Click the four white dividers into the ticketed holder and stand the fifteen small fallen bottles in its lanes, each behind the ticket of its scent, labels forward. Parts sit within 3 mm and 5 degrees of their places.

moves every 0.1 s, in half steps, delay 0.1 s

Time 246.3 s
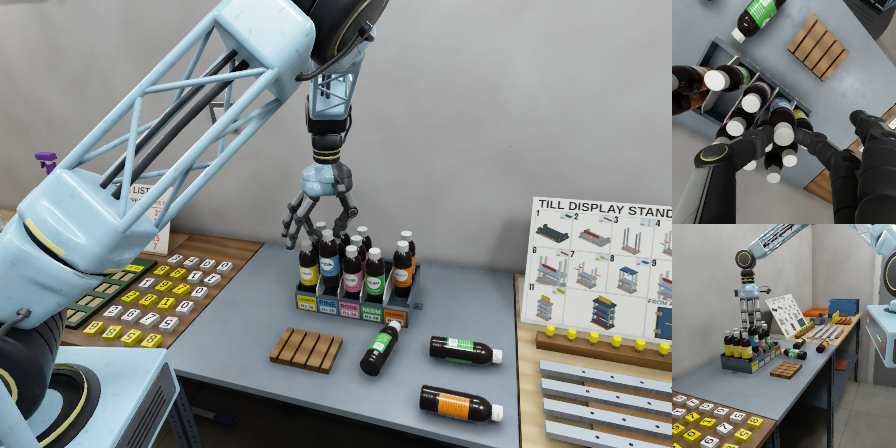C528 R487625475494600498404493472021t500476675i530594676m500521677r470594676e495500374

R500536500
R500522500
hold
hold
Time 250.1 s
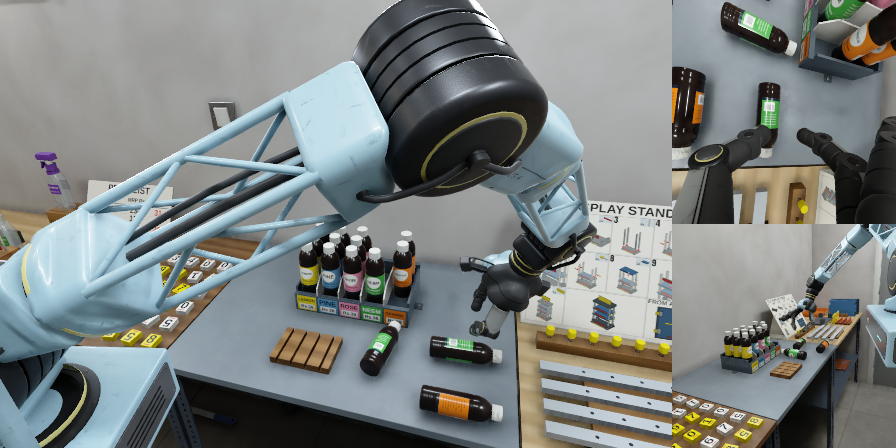C528 R566652421474590535529473592034t500470676i530623658m500528678r470625657e518521331

R545552470
R521528487
hold
hold
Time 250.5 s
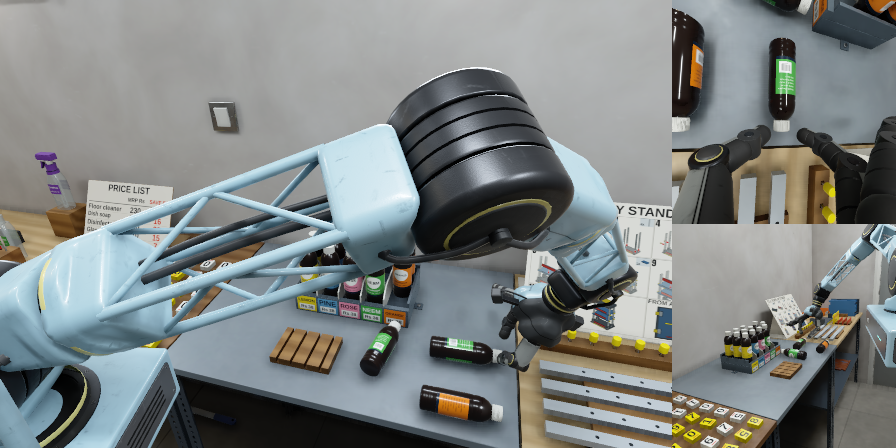C528 R577663414475589537531471591034t500470676i530623658m500528678r470625657e522533328

hold
R496518506
R493534511t500501500
R490542514i500501499m500498500
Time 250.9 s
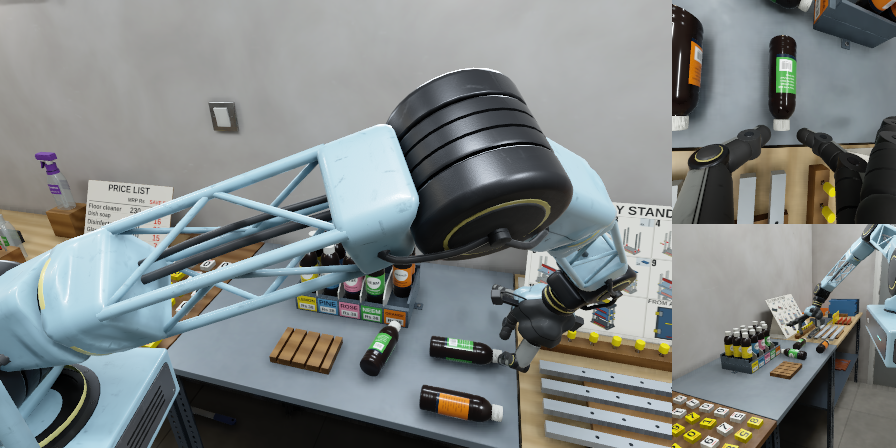C528 R577664414476590537531471591034t500470676i530623658m500528678r470625657e523534328

R490538514t500504499i500499501m500494499r500497502
R492524507t500502500i500502498m500498500r500500499
R496512501t500504500i500502498m500497500r500501499
Rt500504501m500497501
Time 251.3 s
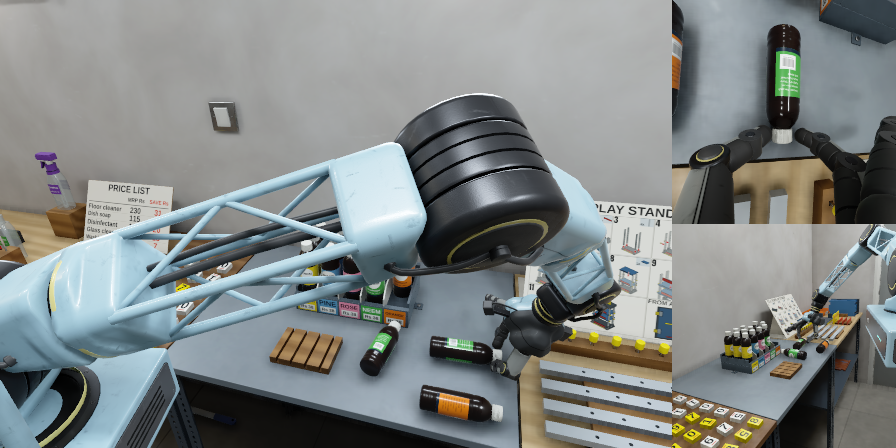C528 R575672417475590537531471591028t500472675i530622659m500524677r470622659e524538330

hold
Rt500499500m500501500
Rt500502499i500502498m500496498r500498502
Rt500505498i500498502m500491497r500494505
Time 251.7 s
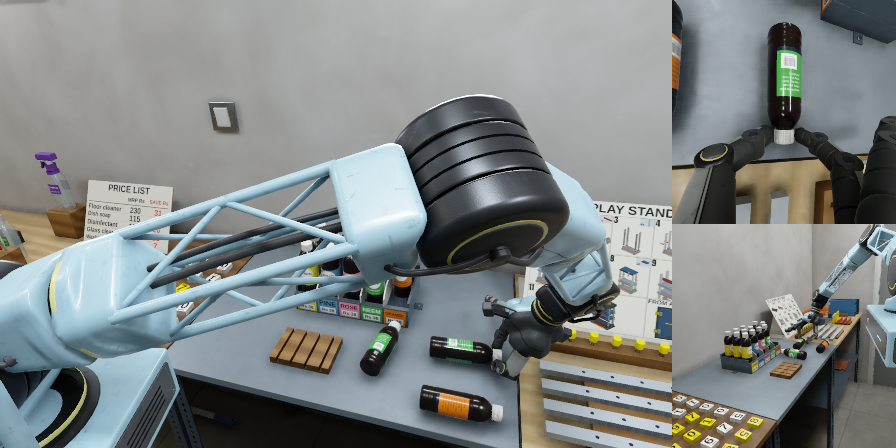C528 R575672416476590537531471591025t500475676i530622659m500523678r470625657e524538330

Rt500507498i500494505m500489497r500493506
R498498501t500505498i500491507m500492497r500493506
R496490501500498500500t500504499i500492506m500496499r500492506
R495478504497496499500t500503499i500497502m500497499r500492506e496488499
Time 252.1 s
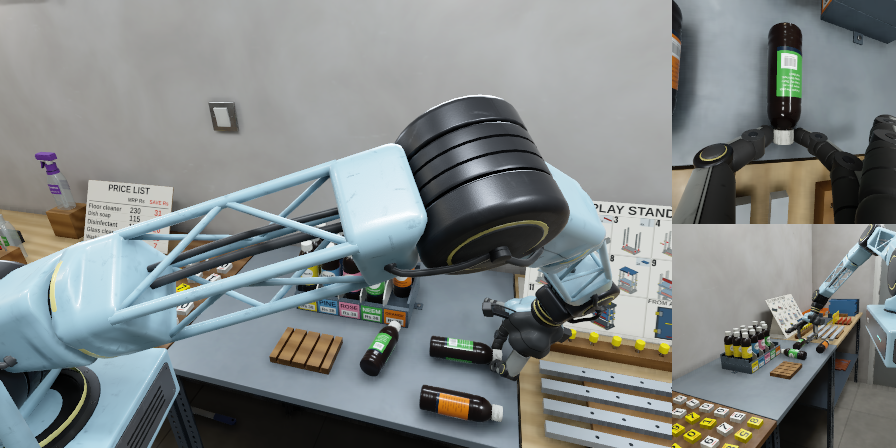C528 R575672416476590537531471591022t500475675i530615665m500521677r470619662e524538330

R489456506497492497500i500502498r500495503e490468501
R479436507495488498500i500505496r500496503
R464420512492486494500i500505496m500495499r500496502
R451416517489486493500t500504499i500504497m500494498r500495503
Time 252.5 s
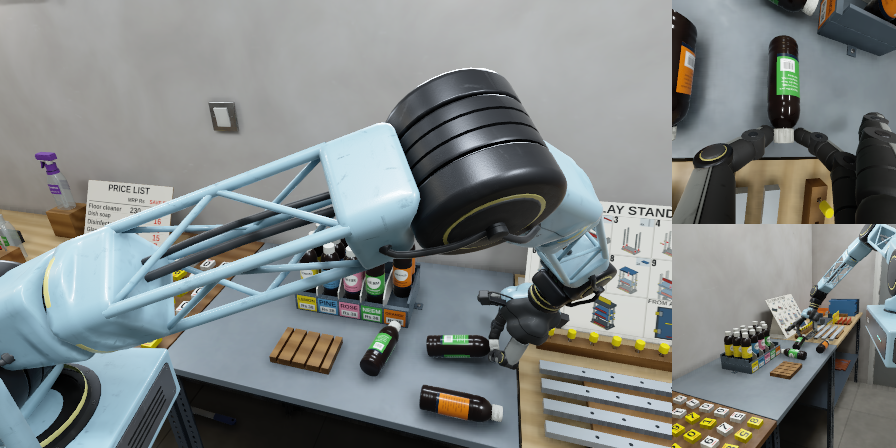C528 R572664417475591533525473593023t500475675i530608670m500522677r470611668e522531331

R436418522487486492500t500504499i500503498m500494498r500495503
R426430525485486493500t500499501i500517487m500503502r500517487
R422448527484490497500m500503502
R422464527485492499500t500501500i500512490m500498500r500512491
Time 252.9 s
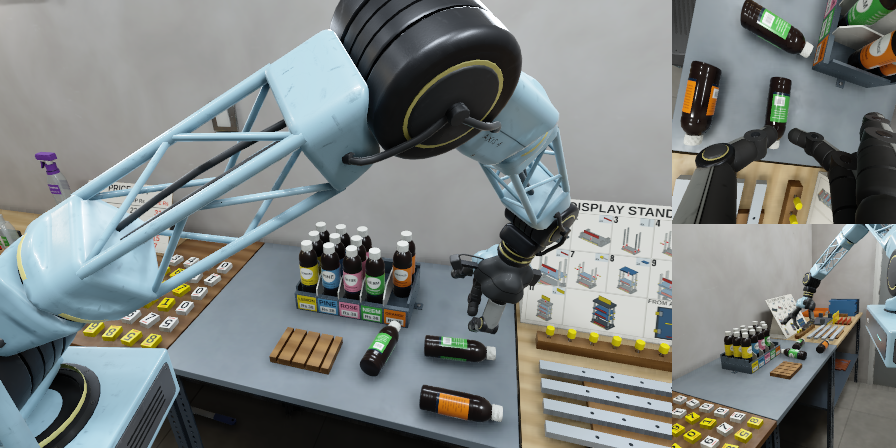C528 R559647422478595523514480597013t500479674i530611668m500516676r470609669e512511338

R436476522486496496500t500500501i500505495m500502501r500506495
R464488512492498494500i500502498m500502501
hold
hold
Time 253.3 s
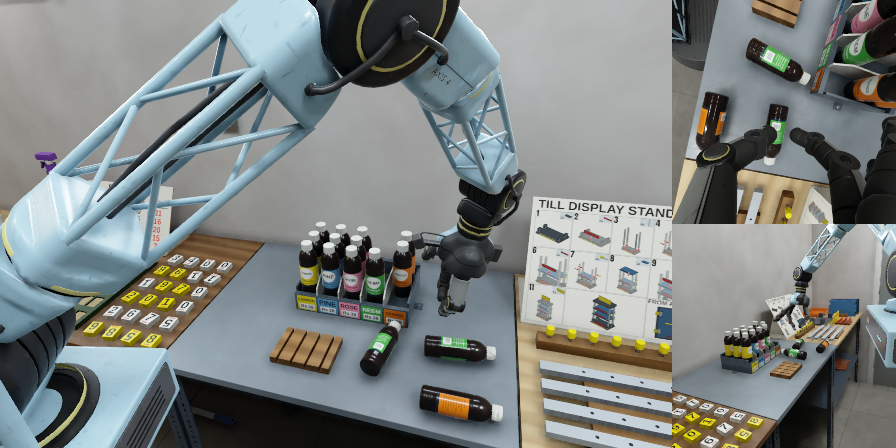C528 R546641426481597513510488599017t500478676i530624658m500519678r470624657e504500347

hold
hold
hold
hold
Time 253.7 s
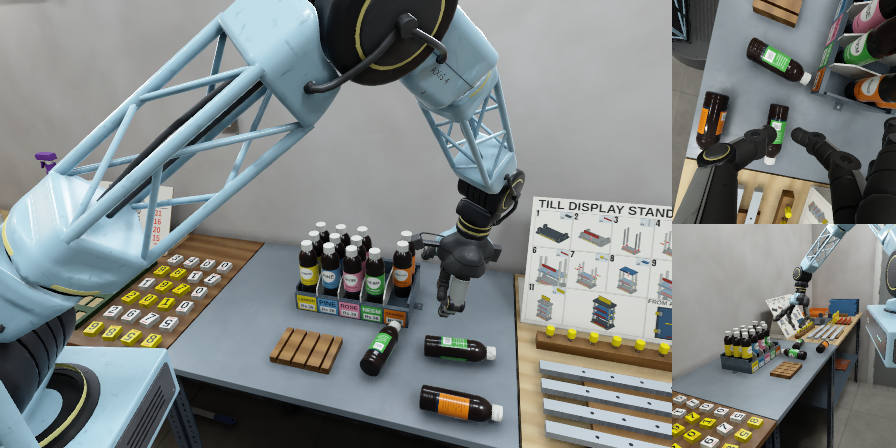C528 R547642426481597513510489599018t500478676i530625657m500520678r470625657e504501347

R523510492503502501500t500497500m500503500
R547524484506504504500t500494500m500506500
R574540475513510508500t500492500m500508500
R587552470521514512500
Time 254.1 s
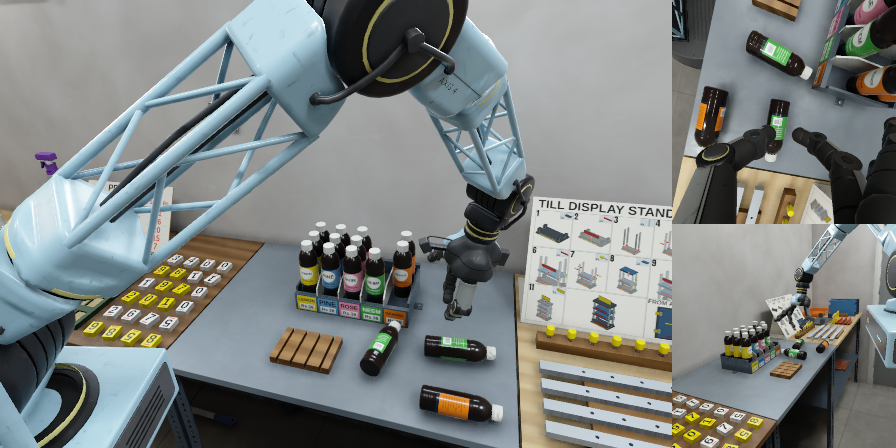C528 R552644424480597515511487599023t500476676i530625657m500522678r470625657e507504345

R592560466524516513500
R586564468523514511500
R563560481515508506500
R538550487507504502500
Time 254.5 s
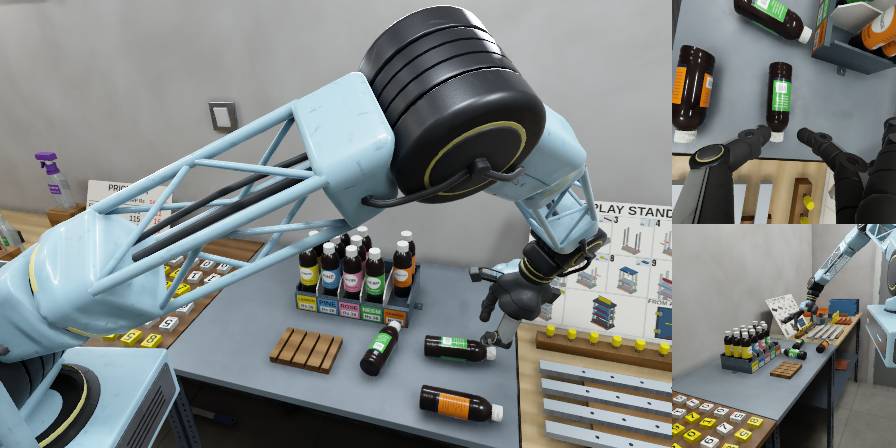C528 R570656418473591532523474594034t500470676i530625657m500528678r470625657e519525333

R514528497
R504510499
hold
hold
